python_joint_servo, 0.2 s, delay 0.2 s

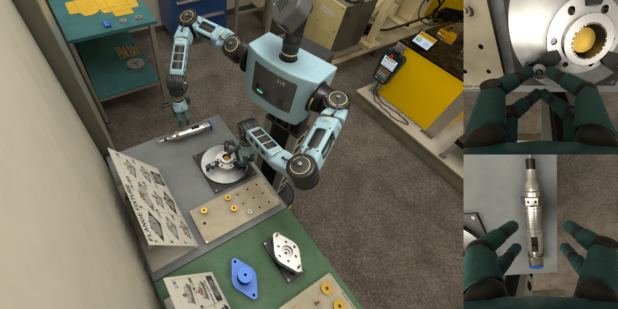R joints 49 94 -72 132 -104 71 -29, 317 -349 101, 0 0 -100, -36 -93 0, 59, tips 19 -38 131, 19 38 131, -19 37 131, -19 -38 131. L joints 79 19 -110 124 -113 77 3, 260 14 67, 0 0 -100, -28 -96 0, 13, tips 19 13 130, 19 -16 131, -19 -5 130, -19 5 130. Torso joints 803. Base. Camera 845 428 1079, -45 -38 -81, -69 72 5
right.servo_j([0.847, 1.645, -1.260, 2.301, -1.819, 1.235, -0.499])
right.gripper.move(0.059)
right.move_thumb(0.019, -0.038, 0.131)
right.move_index(0.019, 0.038, 0.131)
right.move_middle(-0.019, 0.037, 0.131)
right.move_ring(-0.019, -0.038, 0.131)
left.servo_j([1.370, 0.339, -1.913, 2.168, -1.969, 1.351, 0.050])
left.gripper.move(0.013)
left.move_thumb(0.019, 0.013, 0.130)
left.move_index(0.019, -0.016, 0.131)
left.move_middle(-0.019, -0.005, 0.130)
left.move_ring(-0.019, 0.005, 0.130)
torso.move(0.803)
base.move(0.000, 0.000, 0.000)

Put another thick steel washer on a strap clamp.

right.servo_j([0.847, 1.644, -1.260, 2.300, -1.819, 1.235, -0.499])
right.move_thumb(0.018, -0.038, 0.131)
right.move_middle(-0.019, 0.038, 0.131)
left.servo_j([1.363, 0.339, -1.922, 2.161, -1.981, 1.343, 0.048])
left.gripper.move(0.000)
left.move_thumb(0.019, 0.007, 0.127)
left.move_index(0.019, -0.007, 0.126)
left.move_middle(-0.019, 0.003, 0.125)
left.move_ring(-0.019, -0.004, 0.125)
